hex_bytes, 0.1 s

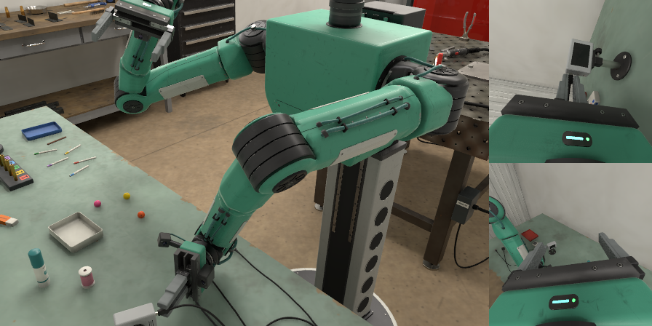R -229 224 834, -23 33 -92, -95 -28 13, 110. L -141 617 537, -37 -2 -93, -2 100 -2, 10. Camera 724, 0 51 86, 100 0 0

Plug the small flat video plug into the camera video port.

800800800800800800000800800800800800800FFB
